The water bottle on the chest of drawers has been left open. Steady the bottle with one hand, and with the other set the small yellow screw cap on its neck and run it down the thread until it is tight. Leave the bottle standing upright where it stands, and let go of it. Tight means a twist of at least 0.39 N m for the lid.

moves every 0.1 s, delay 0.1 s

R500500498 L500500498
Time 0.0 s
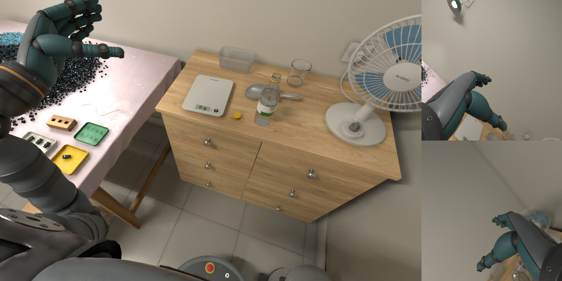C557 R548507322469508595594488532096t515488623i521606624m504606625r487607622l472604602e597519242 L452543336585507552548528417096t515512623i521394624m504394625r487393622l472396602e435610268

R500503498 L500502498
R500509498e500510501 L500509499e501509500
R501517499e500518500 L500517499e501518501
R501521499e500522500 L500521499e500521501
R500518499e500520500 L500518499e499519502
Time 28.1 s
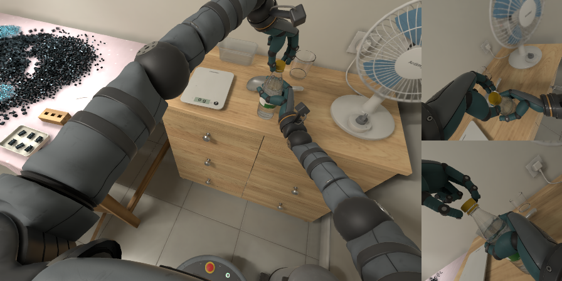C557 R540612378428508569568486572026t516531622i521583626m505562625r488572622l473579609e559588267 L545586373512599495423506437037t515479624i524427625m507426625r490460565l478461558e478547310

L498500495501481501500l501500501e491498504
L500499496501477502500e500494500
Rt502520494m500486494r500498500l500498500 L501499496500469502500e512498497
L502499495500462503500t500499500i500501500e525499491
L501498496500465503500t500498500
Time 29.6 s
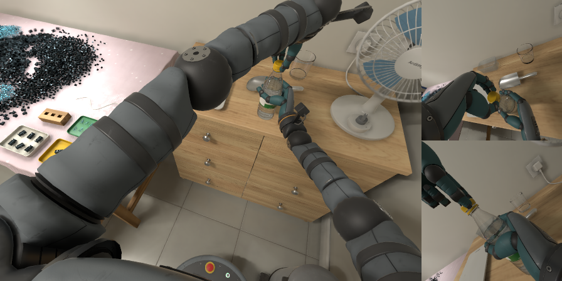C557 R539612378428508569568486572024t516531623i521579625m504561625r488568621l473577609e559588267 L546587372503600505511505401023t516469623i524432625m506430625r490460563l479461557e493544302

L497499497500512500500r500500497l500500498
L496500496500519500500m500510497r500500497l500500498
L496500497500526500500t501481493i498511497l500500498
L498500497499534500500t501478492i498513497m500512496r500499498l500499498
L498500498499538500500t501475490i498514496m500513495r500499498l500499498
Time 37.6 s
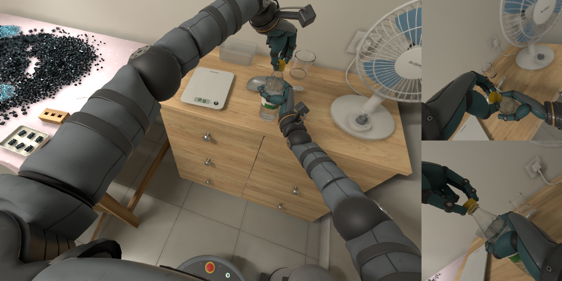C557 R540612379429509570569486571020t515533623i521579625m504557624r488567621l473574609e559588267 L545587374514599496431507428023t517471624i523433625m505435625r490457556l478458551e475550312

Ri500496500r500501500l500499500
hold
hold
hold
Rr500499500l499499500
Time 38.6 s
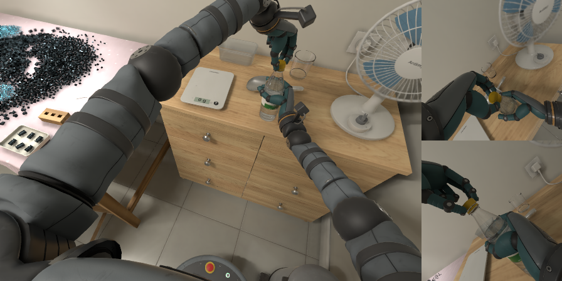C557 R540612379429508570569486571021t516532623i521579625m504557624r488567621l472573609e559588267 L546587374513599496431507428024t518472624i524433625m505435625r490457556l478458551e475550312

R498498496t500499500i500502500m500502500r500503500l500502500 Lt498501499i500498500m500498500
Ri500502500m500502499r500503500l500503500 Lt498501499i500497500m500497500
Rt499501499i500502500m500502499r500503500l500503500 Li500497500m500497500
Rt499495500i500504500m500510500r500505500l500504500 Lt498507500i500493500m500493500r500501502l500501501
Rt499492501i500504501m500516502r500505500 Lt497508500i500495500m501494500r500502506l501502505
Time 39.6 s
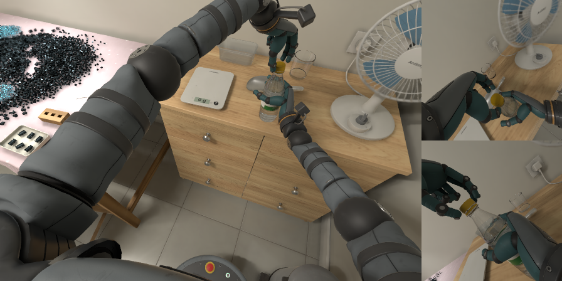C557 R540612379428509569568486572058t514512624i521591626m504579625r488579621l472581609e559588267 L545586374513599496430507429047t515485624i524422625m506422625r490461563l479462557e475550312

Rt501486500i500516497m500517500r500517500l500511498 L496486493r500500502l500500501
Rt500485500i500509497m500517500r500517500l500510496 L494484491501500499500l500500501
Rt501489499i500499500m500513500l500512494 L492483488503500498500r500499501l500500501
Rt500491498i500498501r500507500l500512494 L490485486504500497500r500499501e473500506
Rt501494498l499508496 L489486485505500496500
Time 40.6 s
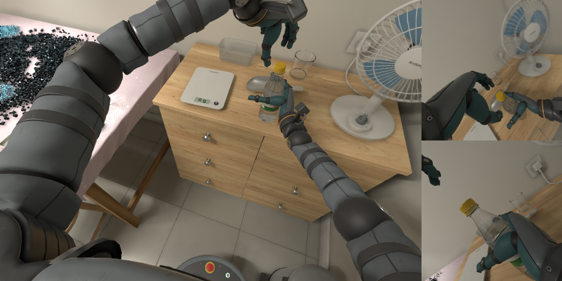C557 R540612379428509569568486572096t515487623i521606624m503604625r487605622l472603603e559588267 L537571363524596511432525431060t515491624i524416625m506416625r490460566l479461559e451550315

Rt500504501i500498501m501499500r500496500l500497502 L488491483506501496500
Rt501507502i500495502m501498500r500495500 L488492482506500495500
Ri500496501 L489493482505500495500
R501498495t500506502i500494502m500496500r500495500l500496502 L490493484505500496500
R505498492i500497501 L491494486505500497500
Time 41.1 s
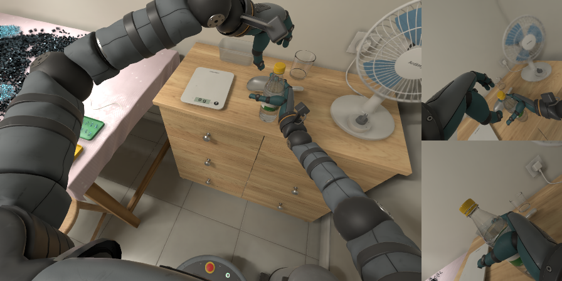C557 R540612379428509569568486572094t515493625i521601626m504603625r487600621l472600604e559588267 L531567354533592522434539435060t515491624i524416625m506416625r490460566l479461559e438553313

R510498487t500503501i500499500 L494496489504500498500
R516497482t500501500i500501500
R521495478499500499500m500501500 L500499497
R525493474497500497500t501499500
R526493472495500495500t500496499i500504499m500504500r500507500l500505497
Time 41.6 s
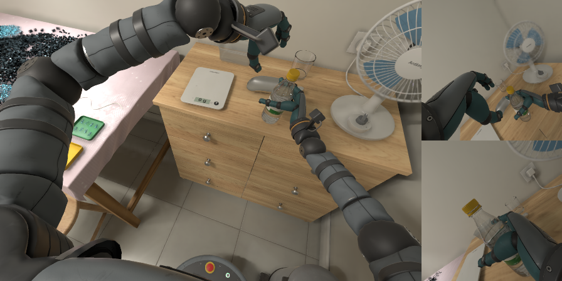C557 R548611371429510569568486572091t515494625i521600626m504600625r488597621l472597606e569592258 L529565351535590526436544437060t515491624i524416625m506416625r490460566l479461559e433554311

R525490472494500493500t500496499i500504499m500504500r500508500l500506497
R524487473493499492500t500497499
R523486474493499493500 L500500499
R520486477494500494500
R515488482495500495500
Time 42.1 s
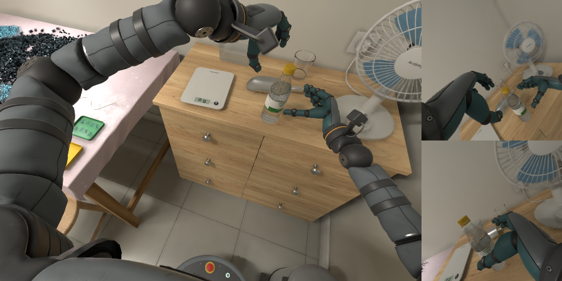C557 R563606356431528567566487574096t515490624i521603625m504604625r487605622l472603603e585593241 L529565351535590526436543437060t515491624i524416625m506416625r490460566l479461559e433554312

R510490488496500496500
R504495494
hold
hold
hold
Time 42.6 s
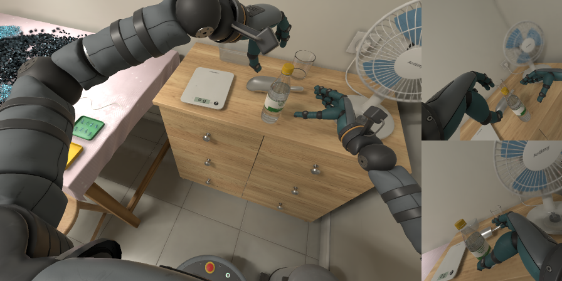C557 R567603352433534565566487574096t515489623i521603625m504604625r487605622l472603603e590590236 L529565351535590526435543437060t515491624i524416625m506416625r490460566l479461559e433554312

hold
hold
R499500500 L500500500
hold
L500500500
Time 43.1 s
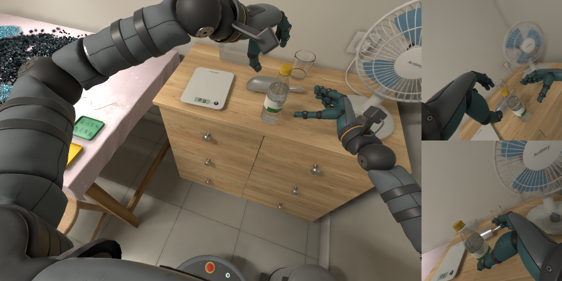C557 R567603353433534565566487574096t515489623i521603625m504604625r487605622l472603603e590590236 L529565352535590526436543437060t515491624i524416625m506416625r490460566l479461559e433554312

R499499499
hold
hold
hold
hold
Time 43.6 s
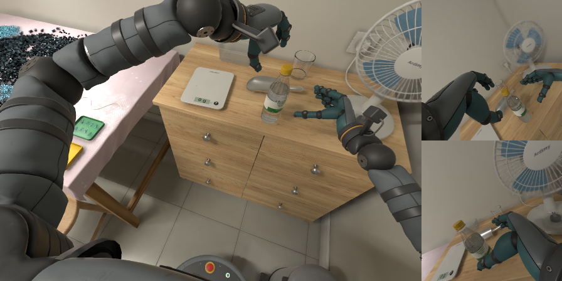C557 R567603353433534565566487574096t515489623i521603625m504604625r487605622l472603603e590590237 L529565352535590526435543437060t515491624i524416625m506416625r490460566l479461559e433554312

hold
hold
hold
hold
hold
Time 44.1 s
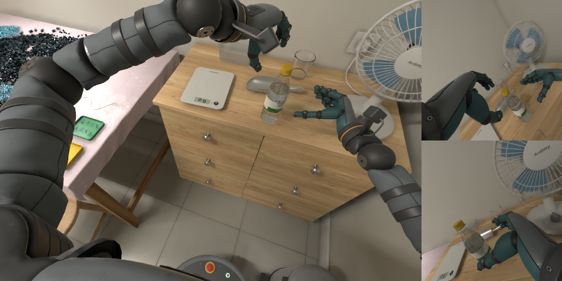C557 R567603353433534565566487574096t515489623i521603625m504604625r487605622l472603603e590590237 L529565352535590526435543437060t515491624i524416625m506416625r490460566l479461559e433554312

hold
hold
hold
hold
hold
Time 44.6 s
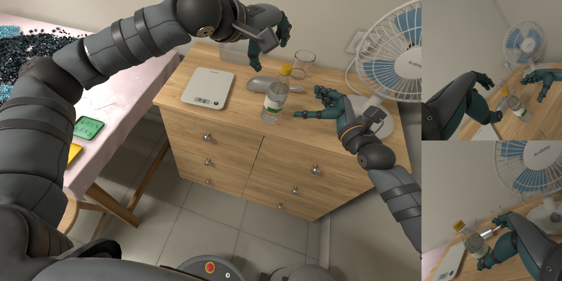C557 R567603353433534565566487574096t515489623i521603625m504604625r487605622l472603603e590590237 L529565352535590526435543437060t515491624i524416625m506416625r490460566l479461559e433554312

hold
hold
hold
hold
hold
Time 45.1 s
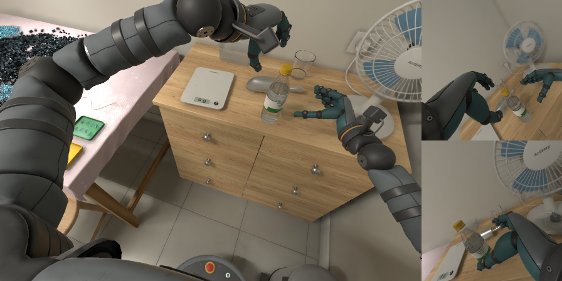C557 R567603353433534565566487574096t515489623i521603625m504604625r487605622l472603603e590590237 L529565352535590526435543437060t515491624i524416625m506416625r490460566l479461559e433554312

hold
hold
hold
hold
hold
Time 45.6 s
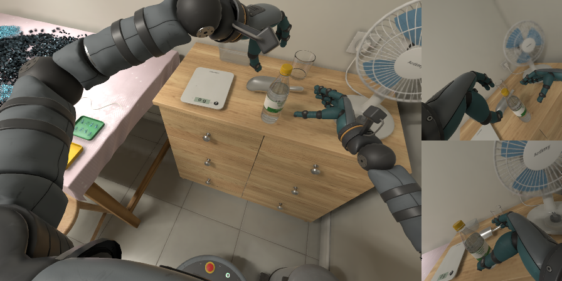C557 R567603353433534565566487574096t515489623i521603625m504604625r487605622l472603603e590590237 L529565352535590526435543437060t515491624i524416625m506416625r490460566l479461559e433554312

hold
hold
hold
hold
hold
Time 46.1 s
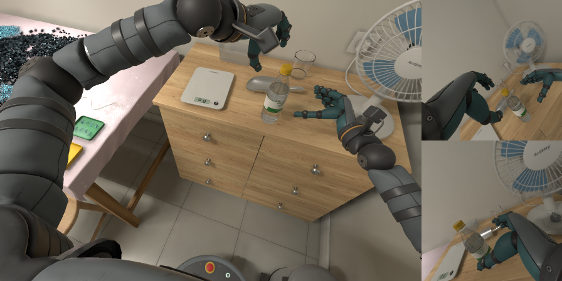C557 R567603353433534565566487574096t515489623i521603625m504604625r487605622l472603603e590590237 L529565352535590526435543437060t515491624i524416625m506416625r490460566l479461559e433554312

done
